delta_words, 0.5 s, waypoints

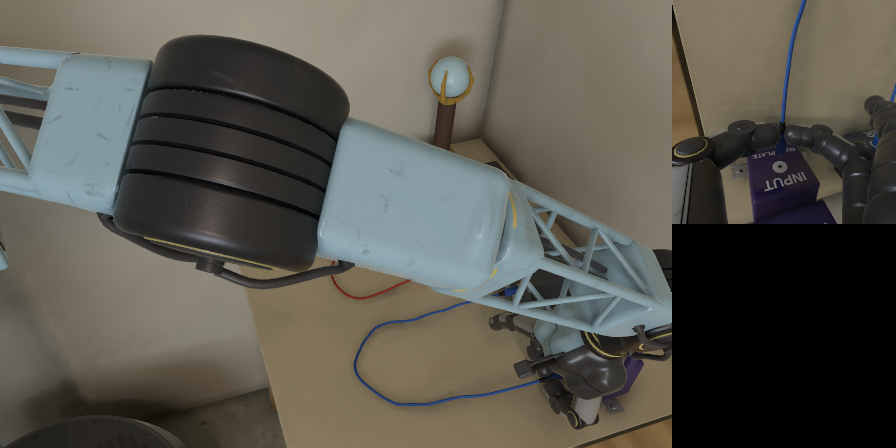R 287 717 472, -9 95 31, -28 -32 91, 3, tips 0 -16 157, 30 94 176, 0 10 159, -30 95 177. Base. Camera 757, -1 67 74, 100 1 0

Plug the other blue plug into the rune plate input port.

R right 13 down 1 away 4 tipaway 0 close 3t500517490i500500500m500473481r500500500
